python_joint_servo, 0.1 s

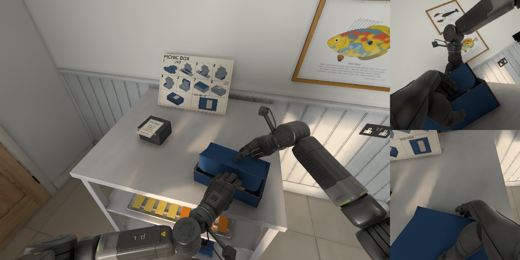R joints 47 29 -42 80 57 -71 73, 567 -119 957, -14 72 -68, 80 -32 -50, 96, tips 17 -12 123, 21 106 124, 4 107 125, -13 105 122, -28 105 102. L joints 29 23 -77 107 -48 -43 88, 419 -89 939, 59 -45 -67, -60 31 -74, 44, tips 15 -17 124, 21 -76 125, 4 -77 125, -13 -76 122, -28 -79 109. Torso joints 390. Base. Head 6 41. Camera 76 7 1491, 76 7 -65, 10 -100 0
right.servo_j([0.825, 0.509, -0.737, 1.400, 1.000, -1.247, 1.279])
right.gripper.move(0.096)
right.move_thumb(0.017, -0.012, 0.123)
right.move_index(0.021, 0.106, 0.124)
right.move_middle(0.004, 0.107, 0.125)
right.move_ring(-0.013, 0.105, 0.122)
right.move_little(-0.028, 0.105, 0.102)
left.servo_j([0.510, 0.409, -1.343, 1.865, -0.838, -0.754, 1.543])
left.gripper.move(0.044)
left.move_thumb(0.015, -0.017, 0.124)
left.move_index(0.021, -0.076, 0.125)
left.move_middle(0.004, -0.077, 0.125)
left.move_ring(-0.013, -0.076, 0.122)
left.move_little(-0.028, -0.079, 0.109)
torso.move(0.390)
base.move(0.000, 0.000, 0.000)
head.move(0.097, 0.707)

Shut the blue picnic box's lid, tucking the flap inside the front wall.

right.servo_j([0.800, 0.519, -0.745, 1.443, 0.955, -1.214, 1.297])
right.move_thumb(0.015, -0.012, 0.123)
right.move_ring(-0.013, 0.103, 0.123)
right.move_little(-0.028, 0.104, 0.103)
left.servo_j([0.497, 0.409, -1.339, 1.853, -0.863, -0.740, 1.561])
left.move_middle(0.004, -0.077, 0.126)
left.move_ring(-0.013, -0.078, 0.122)
left.move_little(-0.027, -0.079, 0.109)
head.move(0.095, 0.707)
